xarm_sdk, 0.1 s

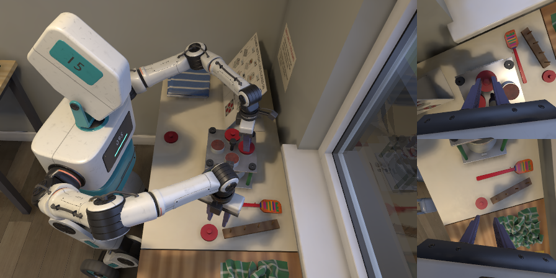R 520 -121 193, 0 0 -100, 98 -17 0, 40. L 559 222 177, 11 0 -99, 0 -100 0, 30. Base. Camera 558 -571 1172, -12 61 -78, 97 25 5
right.set_servo_cartesian([519.9, -120.5, 193.1, 179.9, 0.0, 79.9])
right.set_gripper_position(265)
left.set_servo_cartesian([558.5, 221.9, 177.1, 179.8, -6.1, 0.0])
left.set_gripper_position(200)
base.move(0.0, 0.0, 0.0)

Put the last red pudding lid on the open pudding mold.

right.set_servo_cartesian([519.9, -120.4, 192.9, 179.9, 0.0, 80.0])
left.set_servo_cartesian([558.6, 221.8, 178.0, 179.8, -6.1, 0.0])
base.move(0.1, 0.2, 0.0)
